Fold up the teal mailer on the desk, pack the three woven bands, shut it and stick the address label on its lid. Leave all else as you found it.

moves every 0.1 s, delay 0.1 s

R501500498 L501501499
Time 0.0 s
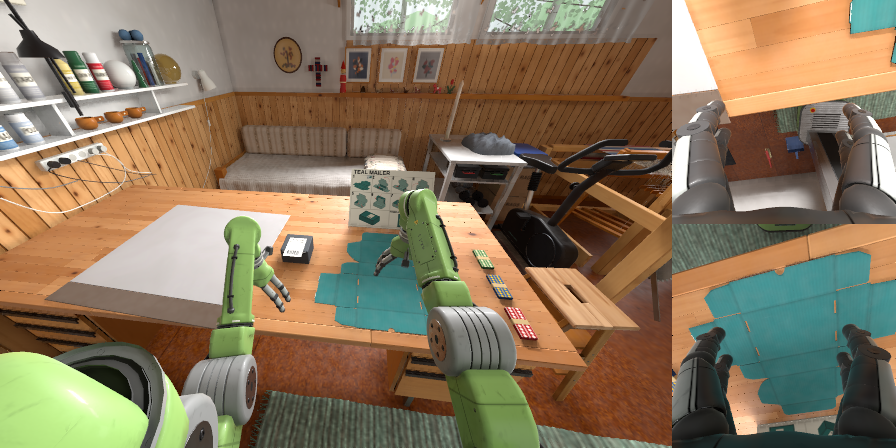C536 R549633370500600500405500532126t518426647i518574647m482574647r482426647e548586293 L442643357500600500595500468126t518574647i518426647m482426647r482574647e450608284 E518536

B501495504
B503483515
B505468530
B508455542
R506501497 L506498497 B509449547
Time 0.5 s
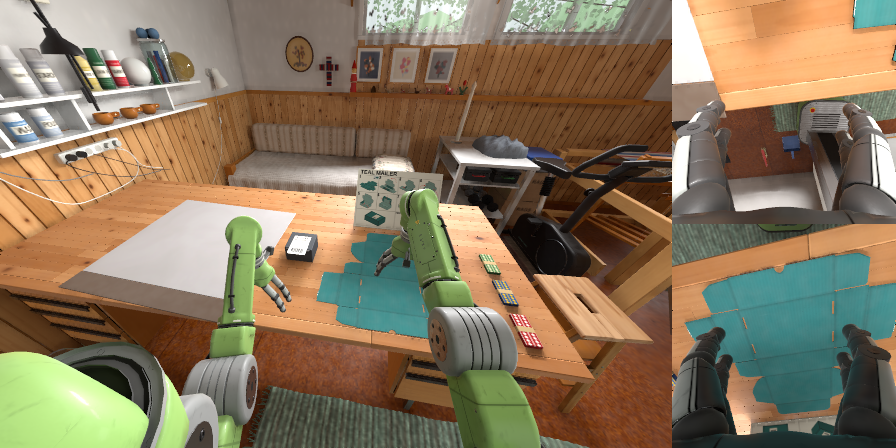C536 R551633369501600500405501532126t518426647i518574647m482574647r482426647e550586292 L444644356501600500595499468126t518574647i518426647m482426647r482574647e452608285 E518536

B509449546
B508455540
B506468530
B503485515
hold
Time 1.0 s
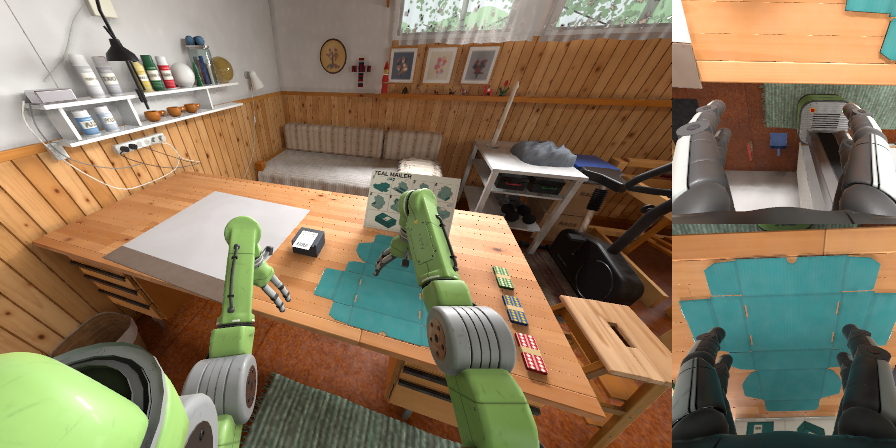C535 R548633370499600500405499532126t518426647i518574647m482574647r482426647e545586294 L441643357499600500595501468126t518574647i518426647m482426647r482574647e447608286 E518536

hold
L497501498
hold
hold
hold
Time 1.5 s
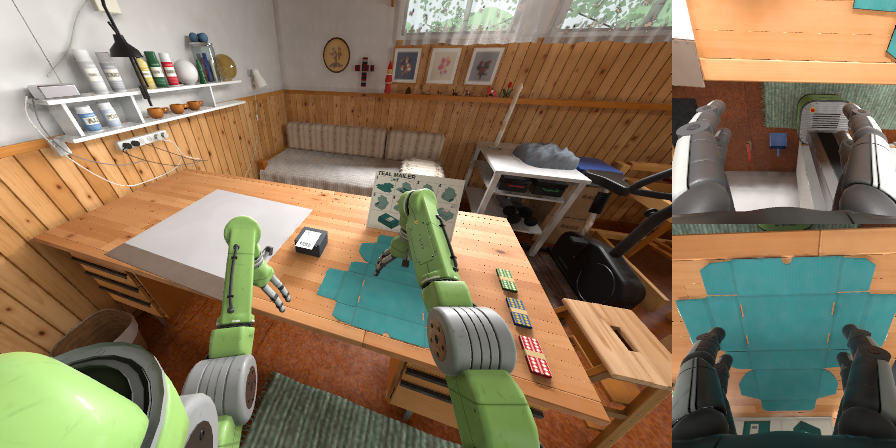C536 R550633369500600500405500532126t518426647i518574647m482574647r482426647e549586293 L443643357500600500595500468126t518574647i518426647m482426647r482574647e451608284 E518536

R501501499
hold
hold
hold
E494502
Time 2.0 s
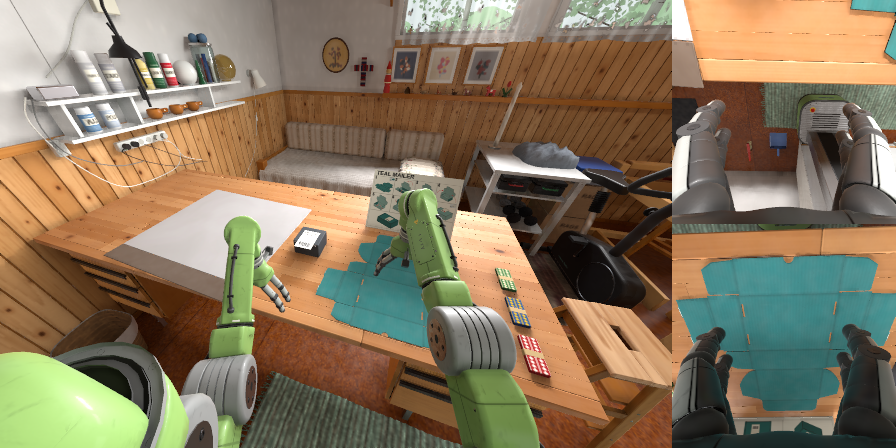C536 R549633370500600500405500532126t518426647i518574647m482574647r482426647e549586293 L442643357500600500595500468126t518574647i518426647m482426647r482574647e451608284 E518536

E474511
E445523
E422532
E420533
E441524
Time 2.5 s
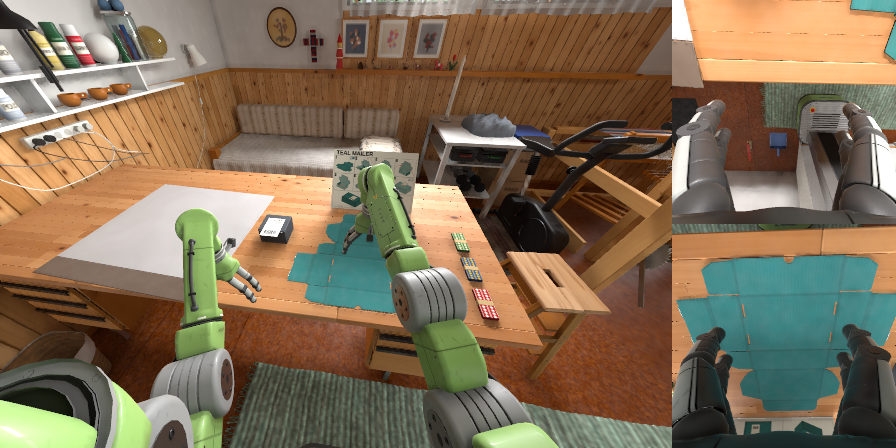C541 R517631379500600500400500510126t518426647i518574647m482574647r482426647e533584304 L415641343500600500599500490126t518574647i518426647m482426647r482574647e439606274 E505541

hold
hold
hold
hold
hold
hold
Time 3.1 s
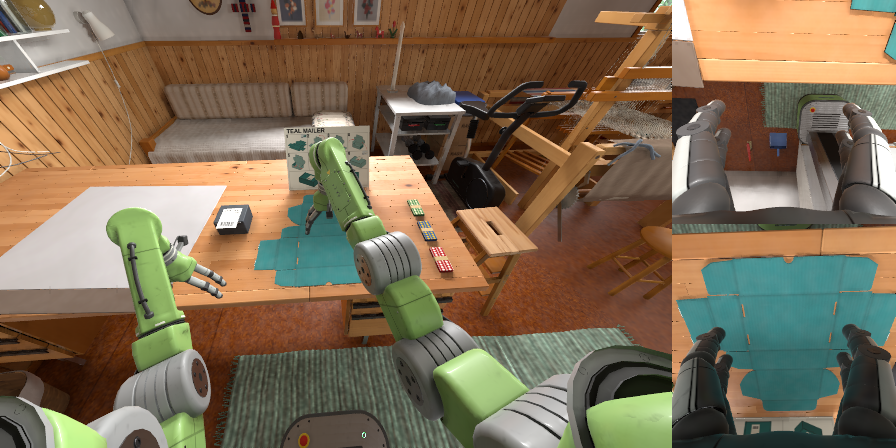C544 R493630381500600500400500494126t518426647i518574647m482574647r482426647e521583310 L398640329500600500600500506126t518574647i518426647m482426647r482574647e433605265 E496545

hold
R501497499e500494502 L501497499e499494502
R501492499e500488502 L501492499e499489502
R501489499e500485502 L501489499e499486502
R502492498 L501492499e499488502
hold
R501500499
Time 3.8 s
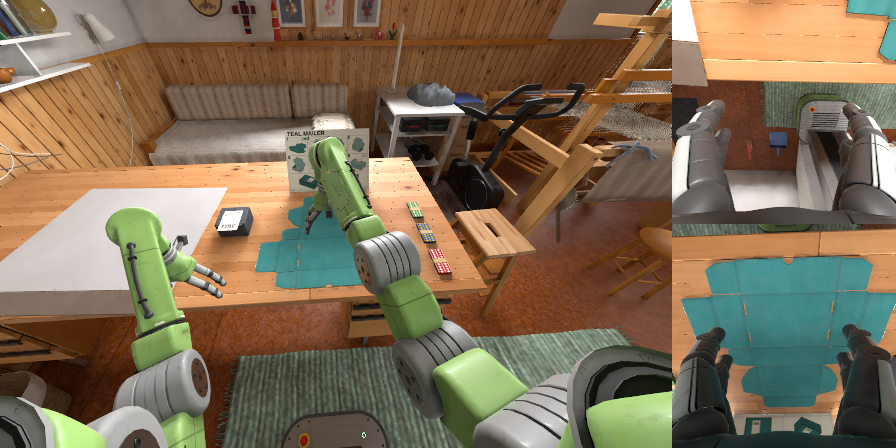C544 R493630381500600500400500494126t518426647i518574647m482574647r482426647e520583310 L398640329500600500600500506126t518574647i518426647m482426647r482574647e433605265 E496545

hold
hold
hold
R516502511505494495500t500505500i500495500m500495500r500505500e501505503 L513506523505499497500t500494500i500506500m500506500r500494500e499496502
R530503523510489490500t500511500i500489500m500489500r500511500 L525511549510498494500t500489500i500511500m500511500r500489500
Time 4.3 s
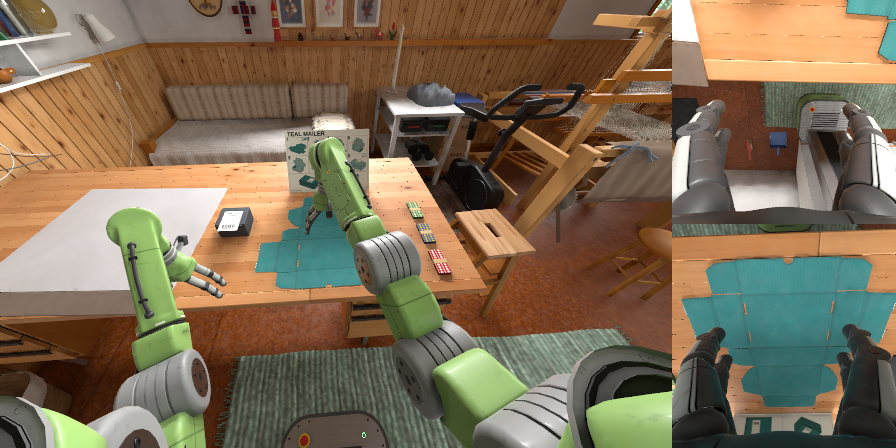C544 R493630381500600500400500494126t518426647i518574647m482574647r482426647e521583310 L398640329500600500600500506126t518574647i518426647m482426647r482574647e433605265 E496545

R536502530512487487500t500511500i500489500m500489500r500511500 L530513562512498494500t500489500i500512500m500512500r500488500
R537499532512486485500t500509499i500489499m500489499r500511499 L530513564513498494500t500491500i500511500m500511500r500489500
R544494536514482480500t500506500i500489500m500489500r500511500 L530514562514498493500t500494500i500511500m500511500r500489500
R550488541515478476500t500505500i500489500m500489500r500511500 L530513561515498493500t500495500i500511500m500511500r500489500
R552482542514477473500t500506500i500488500m500488500r500512500 L530513560515498493500t500495500i500511500m500511500r500489500
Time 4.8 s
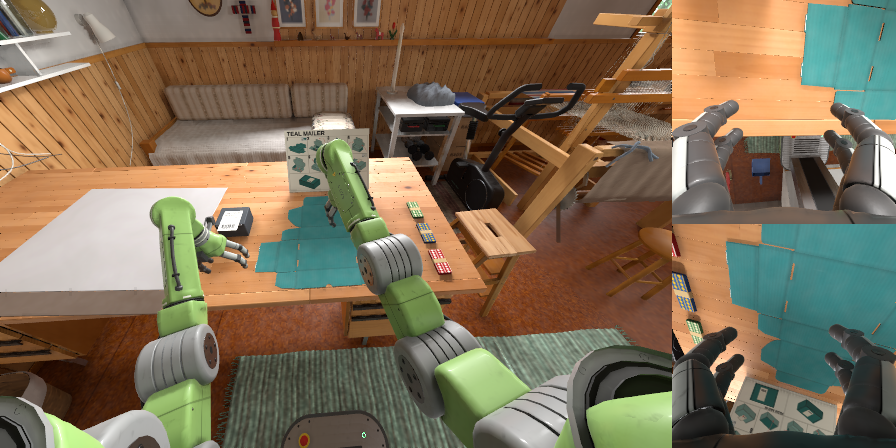C545 R512629397522595522408528472100t518441647i518557647m482557647r482443647e523586311 L413647359511598518599487508100t518559647i518443647m482443647r482557647e432607277 E496545

R550477542513477470500t500507500i500489500m500489500r500511500 L530513561515498493500t500493500i500511500m500511500r500489500
R546473540512477469500t500508500i500489500m500489500r500511500 L530513562514497493500t500492500i500511500m500511500r500489500
R542470537510478468500t500508500i500489500m500489500r500511500 L530513562514497494500t500491500i500512500m500512500r500489500
R537467534508479466500t500509500i500495500m500495500r500505500 L530514562515497494500t500491500i500505500m500505500r500495500
R531465532507479464500t500509500i500495500m500495500r500505500 L528513557514498494500t500491500i500505500m500505500r500495500
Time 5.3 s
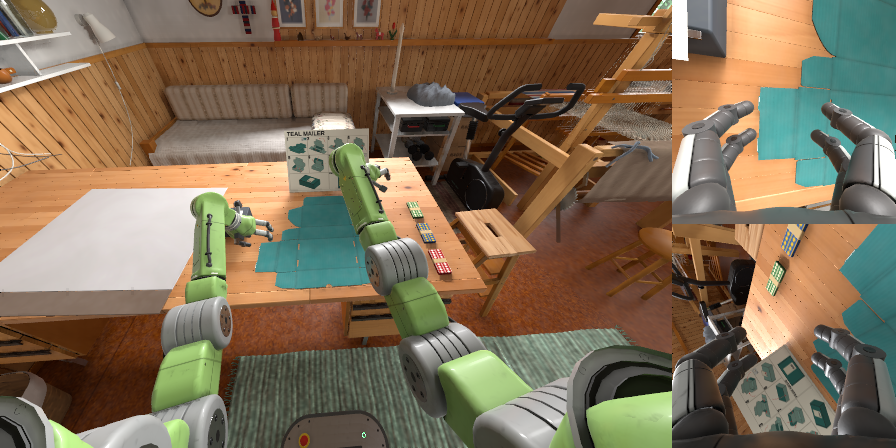C544 R537616420549568554452573452072t518452647i518540647m482540647r482460647e527590312 L428653392522589540596473508072t518548647i518460647m482460647r482540647e433608293 E496545

R526462529506479464500t500509500 L518507535510499496500t500492500
R521461526505480463500t500502500i500494499m500494499r500506499 L507501512t500498499i500505499m500505499r500495499
R514461522503482462500t500511498i500481496m500481496r500519496e508501501 L502500500t500489498i500519496m500519496r500481496
R509463519502483461500t500501500i500499500m500499500r500501500e508500501 Lt500499500i500501500m500501500r500499500
R503465518501483460500t500502500i500505501m500505501r500495501 Lt500498501i500495501m500495501r500504501
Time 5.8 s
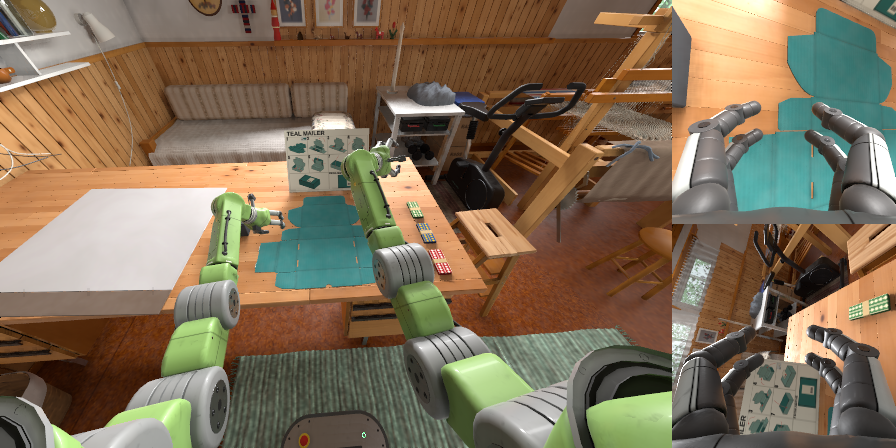C545 R549596436557528577524584452051t518463646i518530646m482530646r482470646e530593312 L436657408526582551594466506051t518537646i518470646m482470646r482531646e435607300 E496545

R498470517501484459500
R494473515500485459500
R490477512499486459500 Lr500502500
R485481509499487458500
R482485507499487458500
